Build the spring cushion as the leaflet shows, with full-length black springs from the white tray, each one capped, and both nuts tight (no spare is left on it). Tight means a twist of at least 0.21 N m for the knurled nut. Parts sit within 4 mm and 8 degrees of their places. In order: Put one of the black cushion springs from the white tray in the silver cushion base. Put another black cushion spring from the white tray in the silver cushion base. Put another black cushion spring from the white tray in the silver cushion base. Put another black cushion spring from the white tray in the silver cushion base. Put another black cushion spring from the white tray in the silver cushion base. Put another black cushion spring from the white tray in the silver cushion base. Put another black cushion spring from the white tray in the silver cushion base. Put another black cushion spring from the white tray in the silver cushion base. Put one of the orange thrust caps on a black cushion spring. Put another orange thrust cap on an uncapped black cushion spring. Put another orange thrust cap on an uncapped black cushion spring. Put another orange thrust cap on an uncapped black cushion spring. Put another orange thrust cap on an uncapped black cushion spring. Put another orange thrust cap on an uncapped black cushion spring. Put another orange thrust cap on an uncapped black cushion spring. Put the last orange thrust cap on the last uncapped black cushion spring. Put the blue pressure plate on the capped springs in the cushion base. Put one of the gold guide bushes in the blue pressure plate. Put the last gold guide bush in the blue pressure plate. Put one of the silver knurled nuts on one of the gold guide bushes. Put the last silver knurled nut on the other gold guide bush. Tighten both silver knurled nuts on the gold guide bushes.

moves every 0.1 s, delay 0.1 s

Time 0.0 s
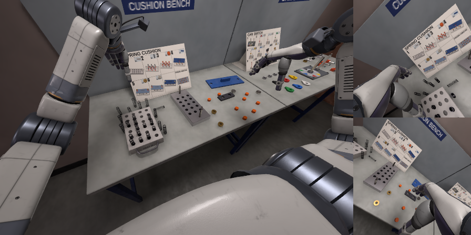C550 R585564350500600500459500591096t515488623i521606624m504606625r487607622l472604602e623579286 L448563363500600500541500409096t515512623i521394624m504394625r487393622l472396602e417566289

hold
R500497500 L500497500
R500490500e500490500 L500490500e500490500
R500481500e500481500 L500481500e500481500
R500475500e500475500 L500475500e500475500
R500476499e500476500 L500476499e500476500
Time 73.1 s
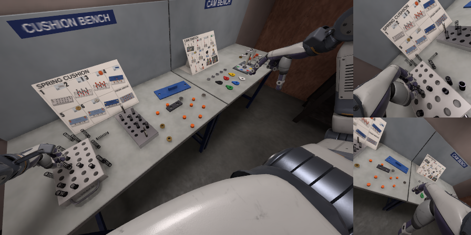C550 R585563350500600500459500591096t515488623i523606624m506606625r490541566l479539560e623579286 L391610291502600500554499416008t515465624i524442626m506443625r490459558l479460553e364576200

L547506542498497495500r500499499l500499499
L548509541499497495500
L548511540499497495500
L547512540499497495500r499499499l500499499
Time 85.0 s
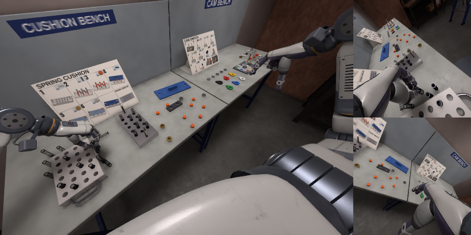C550 R585563350500600500459500591096t515488623i523606624m506606625r490541566l479539560e623579286 L412614312499599487423491437008t515464624i524440626m506442625r490457556l478458551e367579232

L526509554497500500500
L525510553497500500500
L525511554497500501500
L523511550497500501500
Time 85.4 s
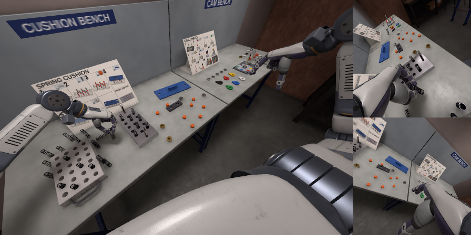C550 R585563350500600500459500591096t515488623i523606624m506606625r490541566l479539560e623579286 L422617332499598482423488438008t515464624i524440626m506442625r490457556l478458551e378581255

L521511545497500501500
L515511533
L510512521499500500500
L504510510
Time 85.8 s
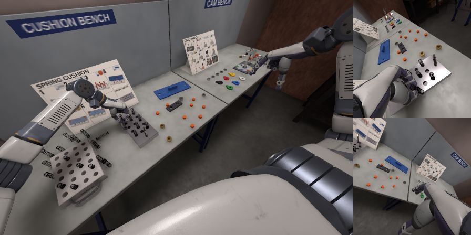C550 R585564350500600500459500591096t515488623i523606624m506606625r490541566l479539560e623579285 L429621347498598478423485439008t515464624i524440626m506442625r490457556l478458551e389580268

hold
hold
hold
hold
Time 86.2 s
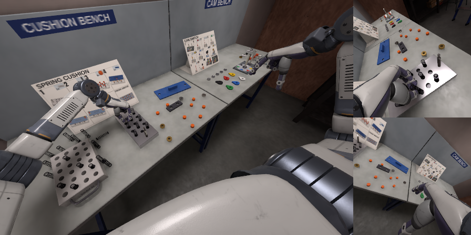C550 R585563350500600500459500591096t515488623i523606624m506606625r490541566l479539560e623579286 L430623349498598478423485439008t515464624i524440626m506442625r490457556l478458551e391581269

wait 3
L500501501
L500503502
L500504503
L500504504
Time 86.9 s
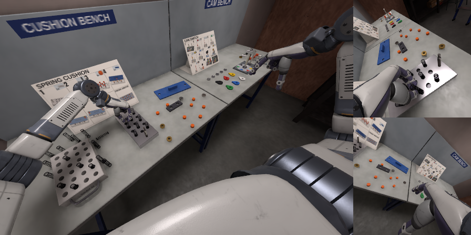C550 R585563350500600500459500591096t515488623i523606624m506606625r490541566l479539560e623579286 L430624350498598478423485438008t515464624i524440626m506442625r490457556l478458551e391581269

L500503504
L501502505
L500502505
L500503505
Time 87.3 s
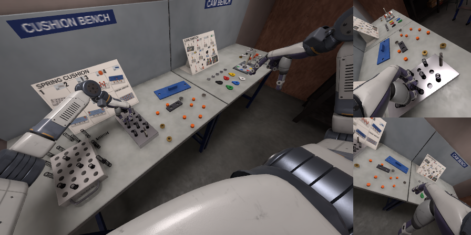C550 R585563350500600500459500591096t515488623i523606624m506606625r490541566l479539560e623579286 L430625351498598478423485438008t515464624i524440626m506442625r490457556l478458551e393581271

L500503503501500500500e500498501
L501504500502500500500
L500504497504500500500t500487496
L500505494505500500500
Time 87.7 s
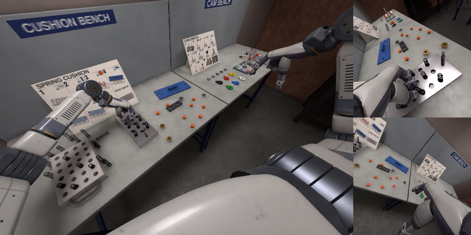C550 R585564350500600500459500591096t515488623i523606624m506606625r490541566l479539560e623579286 L430626352498598480423486438008t515464624i524440626m506442625r490457556l478458551e392581270

L499505494506500499500
L499504494507500499500
L499504494508501499500
L500504494508501499500
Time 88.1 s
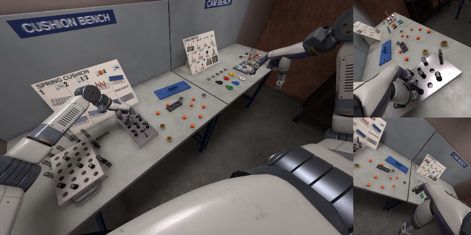C550 R585563350500600500459500591096t515488623i523606624m506606625r490541566l479539560e623579286 L430628350499599488422491437008t514464624i524440626m506442625r490457556l478458551e388585264

L500505495508501499500
L500504496507500499500t500488496i499508497m500505498
L500504497506500499500t500491497i499507498m500503499
L500504498504500500500
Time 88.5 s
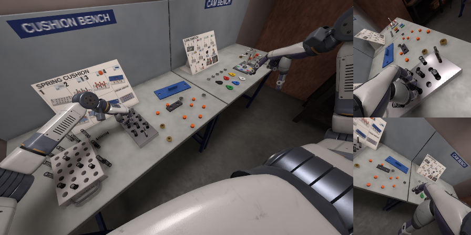C550 R585563350500600500459500591096t515488623i523606624m506606625r490541566l479539560e623579286 L430630349500600497422498438008t514464624i524440625m506442625r490457556l478458551e385588259

L500504499i499506498
Lt501490497m500504498
hold
Lt501488497i499506498
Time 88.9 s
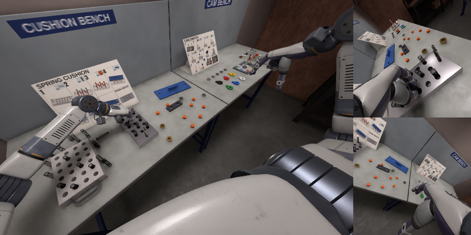C550 R585563350500600500459500591096t515488623i523606624m506606625r490541566l479539560e623579286 L430630349500600500422500438008t514464624i524441625m506442625r490457556l478458551e385588258

Lt501487496i498507497m500505498
Lt501488496i498506497m500504498
Lt501495498i499503499m500502499
L500500500t500501500i501500500m500499500
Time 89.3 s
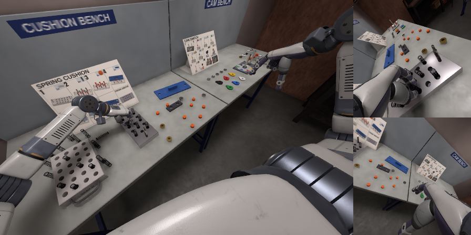C550 R585563350500600500459500591096t515488623i523606624m506606625r490541566l479539560e623579286 L430631349500600500422500438008t514464624i524440625m506442625r490457556l478458551e385588258

Lt500503500i501498500m500497500
Lt500505500i500495500m500495500
Lt501509500i500492500m500491500r500502504l500501503
Lt501507500i499495500m500494500
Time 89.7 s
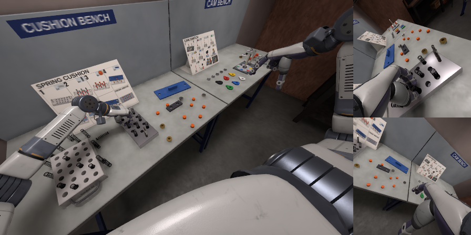C550 R585563350500600500459500591096t515488623i523606624m506606625r490541566l479539560e623579286 L430631348500600500422500438019t514470624i524435625m506436625r490457557l478459551e385588258

Lt501503500m500497501r500502507l501502506
L500495500r500500504
L500484500r500500504l500500503
L500471500l500500502
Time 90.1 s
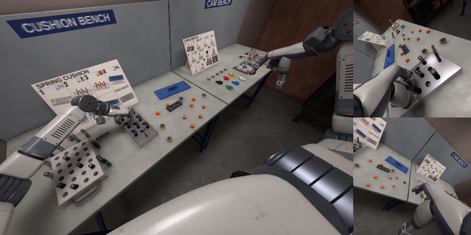C550 R585563350500600500459500591096t515488623i523606624m506606625r490541566l479539560e623579286 L430629348500600500422500438025t515473624i524433625m506433626r490459563l478461557e384587258

L500460500r500500502
L500456500
L500457500r500500501l501500501e495479506
L500466500r500501501e496482505
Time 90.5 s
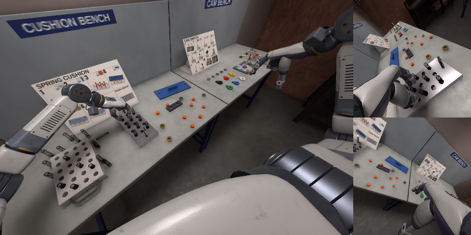C550 R585563350500600500459500591096t515488623i523606624m506606625r490541566l479539560e623579286 L430613349500600500422500438025t515473624i524433625m506433626r490459565l478461559e383581260

L500481500
hold
hold
hold
L500500500 B500499505
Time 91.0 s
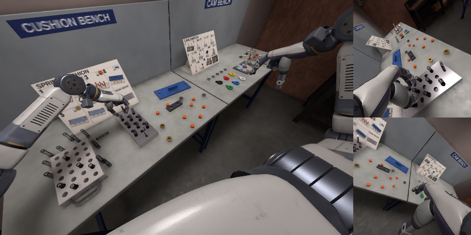C550 R585563350500600500459500591096t515488623i523606624m506606625r490541566l479539560e623578286 L430608348500600500422500438025t515473624i524433625m506433626r490460566l479461559e382578261

B500498516
B501497531
B502496544
B501494556
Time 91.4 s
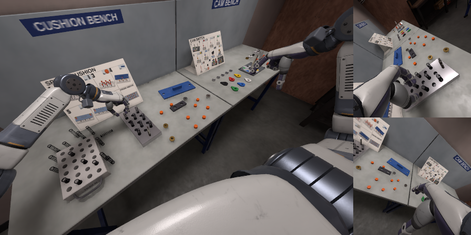C550 R585563350500600500459500591096t515488623i523606624m506606625r490541566l479539560e623579286 L430608348500600500422500438025t515473624i524433625m506433626r490460566l479461559e382578261

B501493565
B502492573
B501491578
B500491580
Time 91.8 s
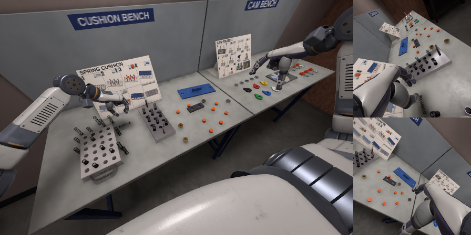C550 R585563350500600500459500591096t515488623i523606624m506606625r490541566l479539560e623578286 L430608348500600500422500438025t515473624i524433625m506433626r490460566l479461559e382578261

B500491579
B500491575
B500492568
B499494560
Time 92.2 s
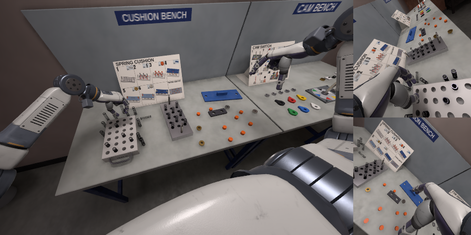C550 R585563350500600500459500591096t515488623i523606624m506606625r490541566l479539560e623578286 L430608348500600500422500438025t515473624i524433625m506433626r490460566l479461559e382578261

B498495550
B499496536
B500497522
L501500501 B500499510
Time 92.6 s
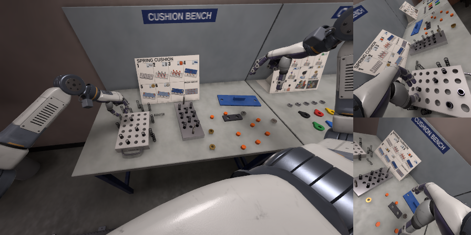C550 R585563350500600500459500591096t515488623i523606624m506606625r490541566l479539560e624578286 L430608349500600500422500438025t515473624i524433625m506433626r490460566l479461559e382578261

hold
hold
hold
hold
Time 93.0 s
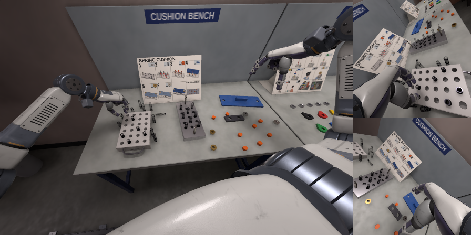C550 R585563350500600500459500591096t515488623i523606624m506606625r490541566l479539560e623579286 L430608349500600500422500438025t515473624i524433625m506433626r490460566l479461559e382578261

hold
hold
R499502502500499500500
R496507505500498500500
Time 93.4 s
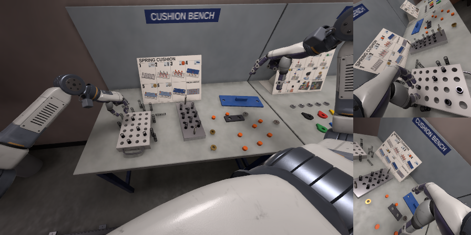C550 R585563350500600500459500591096t515488623i523606624m506606625r490541566l479539560e623579286 L430608348500600500422500438025t515473624i524433625m506433626r490460566l479461559e382578261

R492515511499496500500e497506503
R488523516499494501500e494511505
R483529521499491501500e492514507
R478535524499490501500e491515507
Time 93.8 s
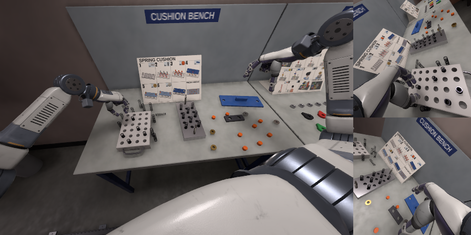C550 R581571356499600499452501588096t515488623i523606624m506606625r490541566l479539560e622582287 L430608348500600500422500438025t515473624i524433625m506433626r490460566l479461559e382578261

R474539524500488500500e489515509
R470542524500487500500e488517510
R468542522501487500500e487517510
R468539519501488500500e488515509
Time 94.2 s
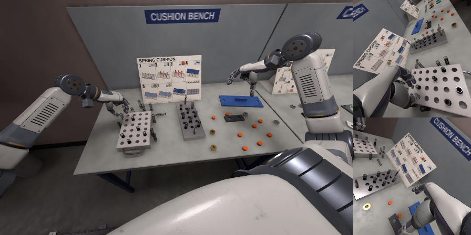C550 R570586365500600498438501579096t515488623i523606624m506606625r490541566l479539560e617587291 L430608348500600500422500438025t515473624i524433625m506433626r490460566l479461559e382578261

R469535515502489500500e489513508
R473529512502491500500e490511507
R480521508501493500500e492509506
R488513505501496500500e495506503
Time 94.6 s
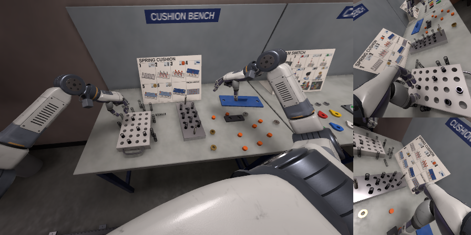C550 R560598370500600499429501570096t515488623i523606624m506606625r490541566l479539560e614591294 L430608348500600500422500438025t515473624i524433625m506433626r490460566l479461559e382578261

R495506502
hold
hold
hold
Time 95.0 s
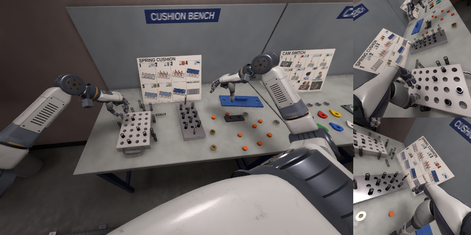C550 R558599370500600500428500569096t515488623i523606624m506606625r490541566l479539560e613592295 L430608349500600500422500438025t515473624i524433625m506433626r490460566l479461559e382578261

hold
R500516500t500511501i500485501m500488500 L498497490500495500500
R500532500 L496493478500490500500
R500548499t500514501i501488500m500488500 L494490467500485500500
R500551499500499500500t500512500i501489500m500488500 L493488463500484500500
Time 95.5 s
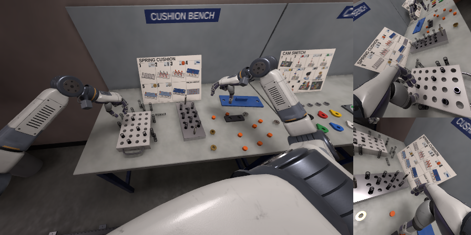C550 R558607370500600500428500569080t515498624i523591625m506595625r490541566l479539560e612596291 L429607343500600500427500432025t515473624i524433625m506433626r490460566l479461559e377578255

R500556499t500512500i500488500m500488500 L493488461500482500500
R500555500t500512500i500488500m500488500 L493488462500482500500
R500548500t500511500i500488500m500488500 L493489462499482499500
R500540500t500510500i500493500m500488500 L493490463499483499500
